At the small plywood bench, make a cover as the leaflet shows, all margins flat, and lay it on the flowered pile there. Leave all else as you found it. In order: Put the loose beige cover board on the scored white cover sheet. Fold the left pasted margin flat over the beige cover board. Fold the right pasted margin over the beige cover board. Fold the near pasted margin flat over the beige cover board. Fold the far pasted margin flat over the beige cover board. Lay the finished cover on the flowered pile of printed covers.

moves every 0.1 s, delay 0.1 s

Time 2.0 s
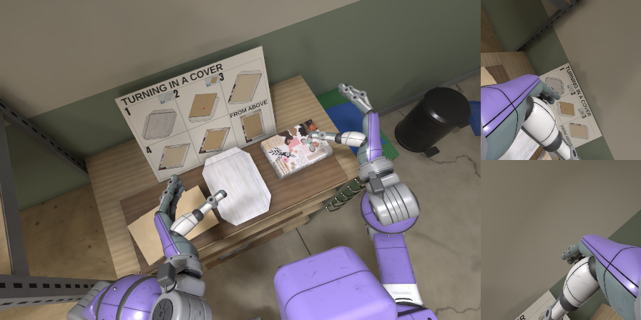C567 R545634336423520561554468578096t515488623i521606624m504606625r487607622e596703292 L477633294547511588582457462096t515512623i521394624m504394625r487393622e425671239

hold
R500498500 L500498500
R500494499e491498499 L500494499e499493497
R500488499e486494498 L500489499e498486494
R500483499e485489496 L500483499e498481492
R500479499e487484496 L500479499e499478493
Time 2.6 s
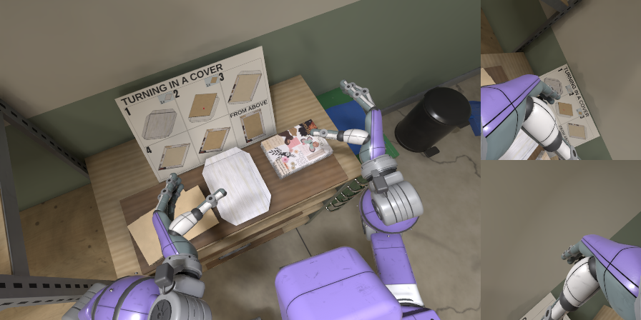C567 R545630336423520561553468578096t515488623i521606624m504606625r487607622e593701292 L477630294547511588582457462096t515512623i521394624m504394625r487393622e425668238

R500474500e487479497 L500475499e500475494
R500471500e487475498 L500471500501500500500e501472496
R500472500501500500500e489476498 L500472500e501473496
R500475500e491479497 L500475500e501476496
R500478500e493480497 L500478500e501477496
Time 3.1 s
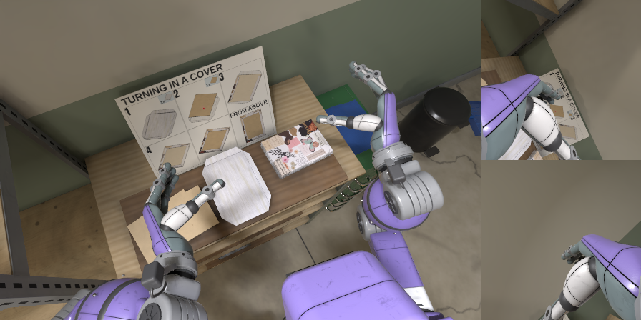C567 R545615336423520561553467578096t515488623i521606624m504606625r487607622e586689290 L477616293547511588582457462096t515512623i521394624m504394625r487393622e425654235

R500480499e494481497 L500480500e500479496
R500481499e495482496 L500481499e500481496
R500479500e495480496 L500479499e500479496
R500478500e494479496 L501477499e501477496
R500479500e495480496 L500479500e500478495
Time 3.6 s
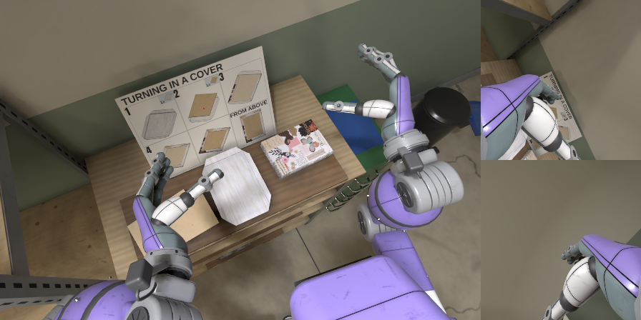C567 R545604336423520561553467578096t515488623i521606624m504606625r487607622e583679289 L477604293547510588582457462096t515512623i521394624m504394625r487393622e425643233

R500478499e495479495 L500479500e500479495
R500478499e495479494 L500479500e500478494
R500476499e495478494 L500477499e501476494
R500477500e495479493 L500477499e501477493
R501477500e494478492 L500476499e501476493
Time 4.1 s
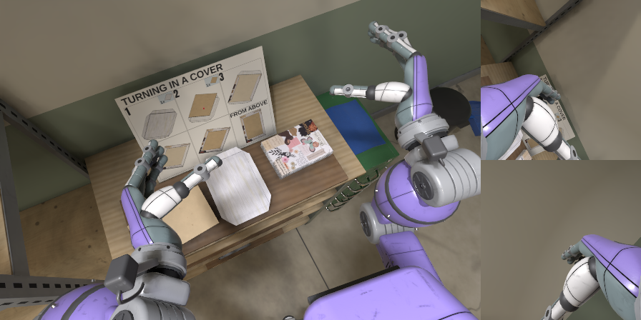C567 R545592335423519561553467578096t515488623i521606624m504606625r487607622e580667286 L477592293547511588582457462096t515512623i521394624m504394625r487393622e426631230

R500479500e494479491 L500478500e501477491
R500480500e494480490 L500480501e500478490
R500483501e494483488 L499483501e500481490
R499488502e495487485 L499487501e500483488
R499494503499500500500e494492486 L500493502499500500500e500488490
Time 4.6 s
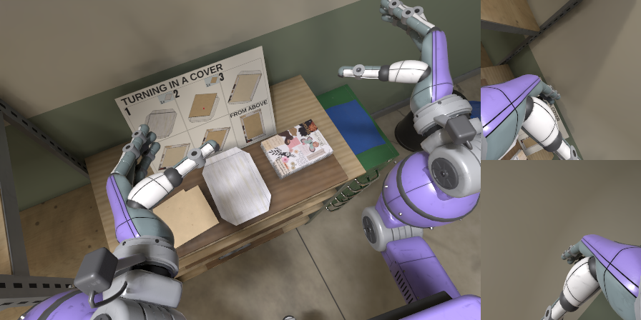C567 R545581336423519561553467578096t515488623i521606624m504606625r487607622e577656281 L477581293547510588582457461096t515512623i521394624m504394625r487393622e426619226

R499501503e494498492 L500501503
R499504502e495502498
hold
hold
L500498499
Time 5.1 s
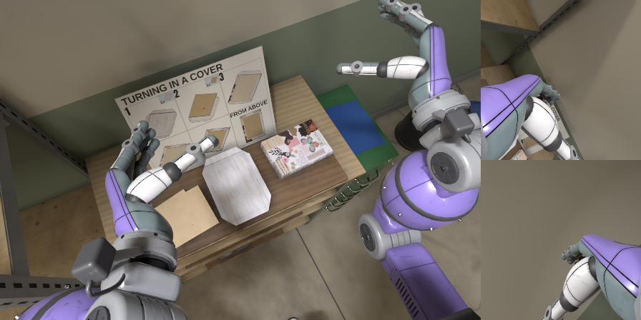C567 R545582337423520561553468578096t515488623i521606624m504606625r487607622e575655277 L477582294547511588582457462096t515512623i521394624m504394625r487393622e426616223

hold
B501496505
B504489513
B507481522
B509475530
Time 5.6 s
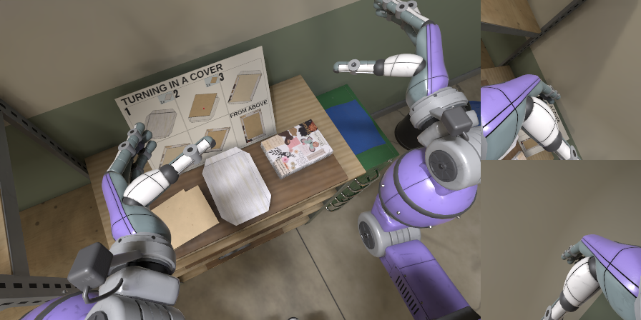C567 R543581338422520559551467579096t515488623i521606624m504606625r487607622e575655279 L476581294545511589583457464096t515512623i521394624m504394625r487393622e427616222

B511470536
B512469537
B511470537
B510474532
B507480524
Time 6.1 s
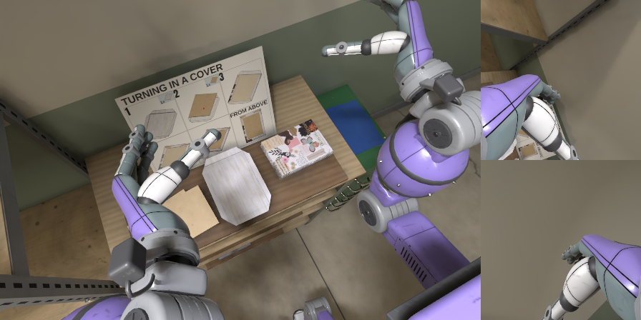C567 R538582347415520548541468585096t515488623i521606624m504606625r487607622e576655291 L477581294533511594587457475096t515512623i521394624m504394625r487393622e436616217

B504488515
hold
hold
hold
hold
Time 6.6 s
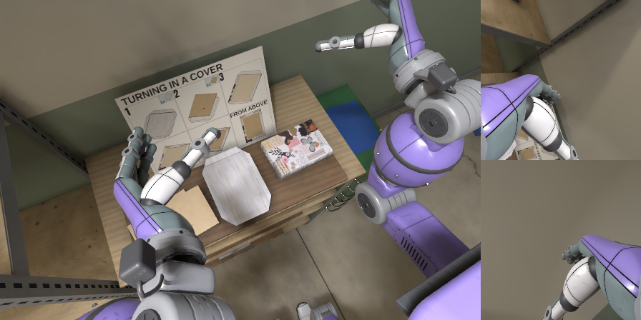C567 R535581348413520545538468587096t515488623i521606624m504606625r487607622e576655296 L477581294529511595587457478096t515512623i521394624m504394625r487393622e440616215

hold
hold
hold
hold
R500500500 L500500500
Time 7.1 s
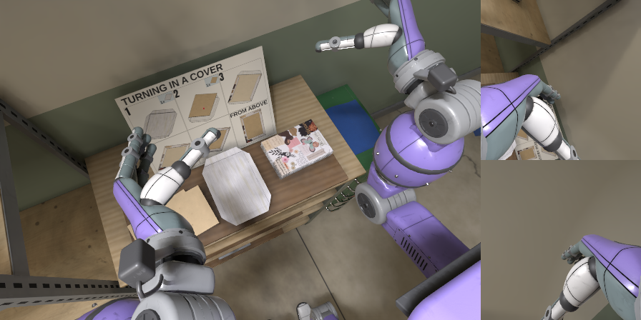C567 R535581348413520545538468587096t515488623i521606624m504606625r487607622e576655296 L477581294529511595587457478096t515512623i521394624m504394625r487393622e440616215

Li501500500r500513502
Li502500500m501500500r501546492
Lm502500500r502561468
Li502500500r502550450
Lr502522457
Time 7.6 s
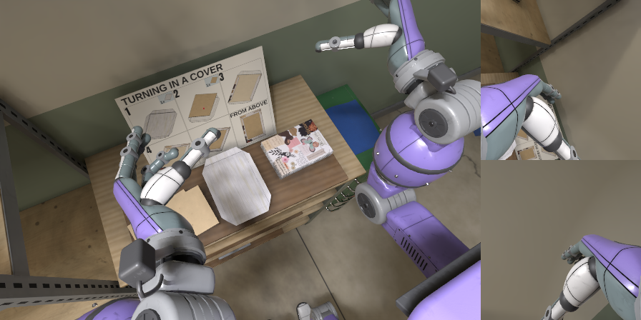C567 R535582348413520545538468587096t515488623i521606624m504606625r487607622e576655296 L477581294529511595587457478096t515512623i523395624m505394625r488449603e440616215

Lr501505478
Lr500501493
Lr500499495
hold
Ri501500500r500487501
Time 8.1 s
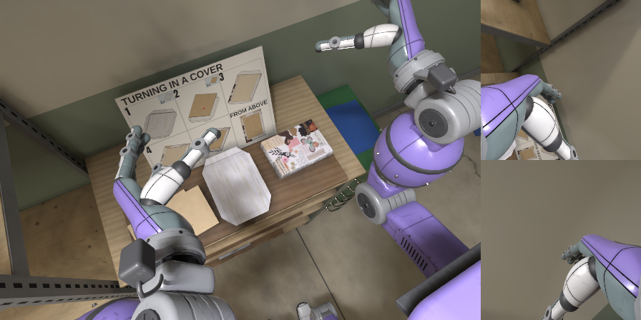C567 R535582348413520545538468587096t515488623i521606624m504606625r487607622e576655296 L477581294529511595587457478096t515512623i524395624m506394625r490460568e440616215

Ri502500500m501500500r500460494
Rm502500500r502439468
Ri502500500r503449451
Rr503476453
Rr501495474
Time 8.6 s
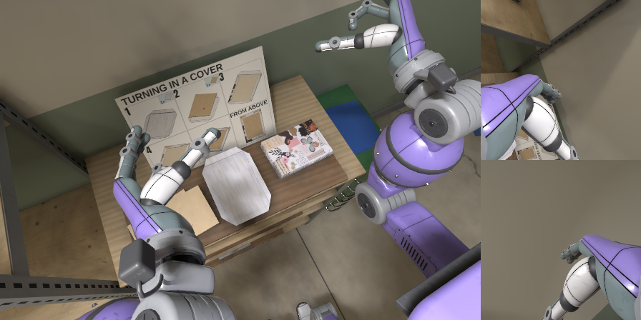C567 R535582348413520545538468587096t515488623i524605624m506606625r490541583e576655296 L477581294529511595587457478096t515512623i524395624m506394625r490460566e440616215

Rr500500491
Rt500501500i500499500m500499500r500500497 Lt500499500i500501500m500501500
R500505499501499498500e509504502 L503507503499501495500
R500512497503498495500i500497501e522509503 L507516507499502488500i500503501
R501522496506497490500t500503501m500496500e538515504 L513529512499502478500t500497501i500502501m500503500
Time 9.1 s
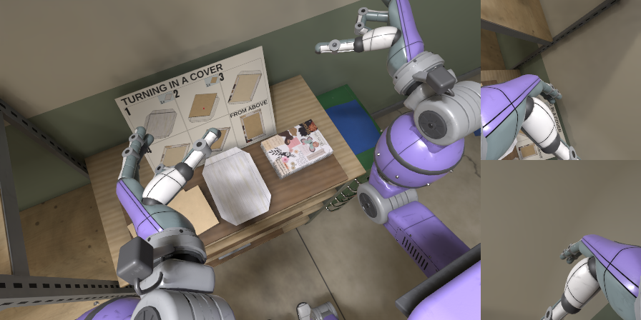C567 R535583348413521545536466587096t515489623i524604624m506605625r490540566e577656296 L478583295531511595585452478096t515511623i524396624m506395625r490460566e440617215

R502530494508495487500t500505501i500496501m500499500e545518501 L518540515498503470500t500496501i500503501m500501500
R501536493508494485500t500505501i500496500m500495500e541522495 L519548516498503465500t500495501i500503500m500505500
R500536491508493485500t500506501i500498500m500499500 L517549514499503463500t500493501i500502500m500501500r500500499
R500537491508493484500t500501500 L514553511500503461500t500499500
R500536492508493485500t500504500i500496500m500496500 L511554508501502462500t500497500i500504500m500505500
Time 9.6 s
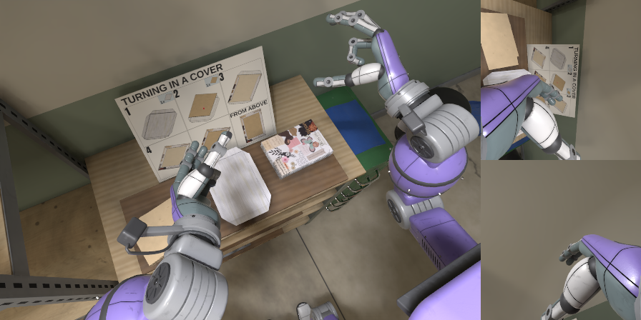C567 R536601344416537541517447583090t515495624i524599625m506601625r490540566e597665295 L487606302537492593542412476090t515504625i524400625m506398625r490459566e442634216

R501536492508493485500t500504500i500495500m500495500 L507555504502502462500t500496500i500505500
R501536491508493486500t500505500i500495500m500494500 L503556501503503461500i500505500m500506500
R500536491508493487500t500505500i500496500m501495500 L500555496504504462500t500495500i500504500m501505500r500500501
R500536492507493487500t500504500i500495500m501495500 L497556492504504463500t500496500i500505500m501505500
R501536493506493487500t500504500i500495500m500495500 L496555488503504463500t500496500i500505500m500505500
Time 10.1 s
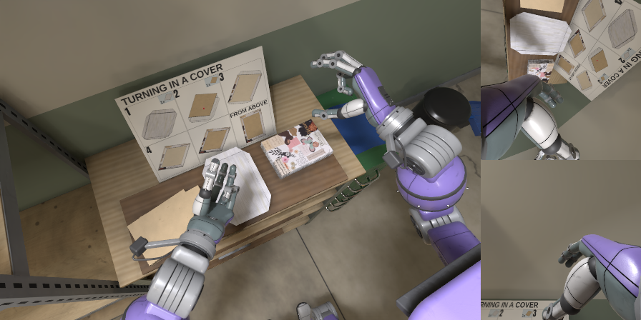C567 R536621339424552538491434574077t515502624i524593625m506595625r490540566e613674287 L489634303526465590473408472078t515499625i524407625m506406625r490460566e448662196

R501536492507493487500t500505500i500495500m500495500 L495553486502505463500t500496500i500504500m500505500e524525454
R500537492507493488500i500495500m500495500 L495552484501504461500t500496500i500505500m500505500e534531462
R500537492506492489500t500504500i500495500m500495500 L495549483500502461500t500496500i500505500m500505500e552542471
R501538492505492489500t500504500i500495500m500495500 L499546483500500459500t500496500i500505500m500505500
R501537492505492490500t500504500i500495500m500495500 L504539484502499460500t500495500i500505500m500505500
